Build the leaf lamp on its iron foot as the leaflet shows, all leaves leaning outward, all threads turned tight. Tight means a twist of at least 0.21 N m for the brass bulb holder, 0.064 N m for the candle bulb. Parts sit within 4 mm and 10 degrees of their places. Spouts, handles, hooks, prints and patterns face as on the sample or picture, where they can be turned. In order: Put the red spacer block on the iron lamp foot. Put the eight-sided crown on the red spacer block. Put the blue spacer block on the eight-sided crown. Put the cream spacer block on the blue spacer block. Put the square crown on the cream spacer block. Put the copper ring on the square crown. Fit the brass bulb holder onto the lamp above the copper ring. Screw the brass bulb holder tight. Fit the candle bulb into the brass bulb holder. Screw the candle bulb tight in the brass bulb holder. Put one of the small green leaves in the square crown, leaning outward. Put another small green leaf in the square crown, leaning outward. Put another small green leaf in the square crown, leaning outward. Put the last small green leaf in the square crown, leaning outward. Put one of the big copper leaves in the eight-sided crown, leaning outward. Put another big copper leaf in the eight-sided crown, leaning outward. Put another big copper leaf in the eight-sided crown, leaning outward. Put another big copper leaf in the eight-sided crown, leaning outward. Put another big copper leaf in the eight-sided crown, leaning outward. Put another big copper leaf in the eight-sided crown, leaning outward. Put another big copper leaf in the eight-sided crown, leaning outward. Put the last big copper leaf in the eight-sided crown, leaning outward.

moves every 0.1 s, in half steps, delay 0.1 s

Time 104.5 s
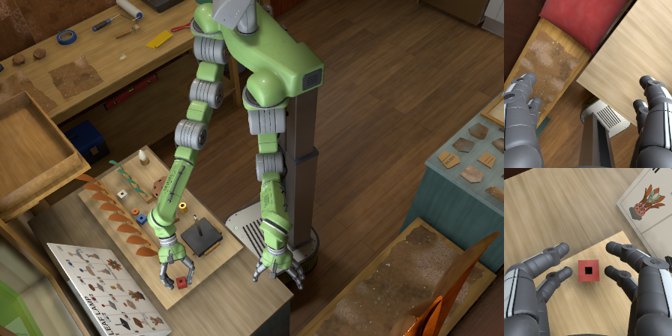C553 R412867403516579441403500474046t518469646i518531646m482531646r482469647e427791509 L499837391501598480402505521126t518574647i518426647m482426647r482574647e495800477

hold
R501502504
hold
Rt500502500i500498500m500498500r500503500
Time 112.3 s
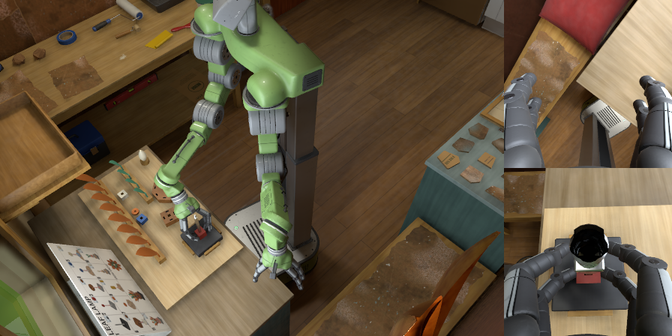C553 R428865450541578452425499434043t518471646i518529647m482523644r482477644e437807549 L499837391501598480402505521126t518574647i518426647m482426647r482574647e495801477

Rm500501500r500498501
Rm500502501r500497501
Rm500503502r500495502
Rm500505502
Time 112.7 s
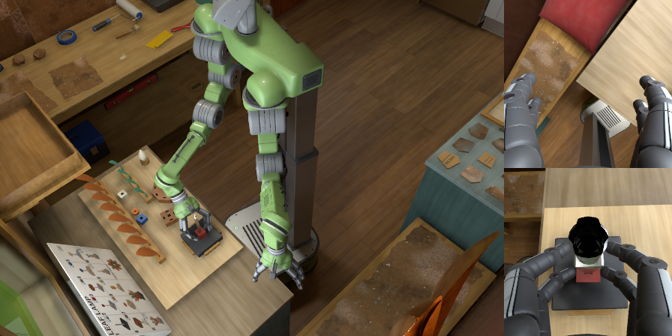C553 R428865451541578452425499434043t518471646i518529647m482524645r482475645e437807549 L499837391501598480402505521126t518574647i518426647m482426647r482574647e495801477

hold
R501498501m500503501
Rr500499500
hold
hold
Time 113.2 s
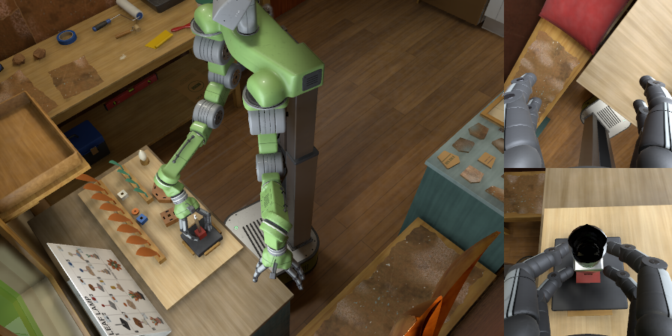C553 R428865450541578452425499434043t518471646i518529647m482529647r482471647e437807549 L499837391501598480402505521126t518574647i518426647m482426647r482574647e495801477

R501474501
R500454506
R489452520501500501500
R476466541503500503500t500498500i500502500m500502500r500498500
R458478562510500510500e502494524
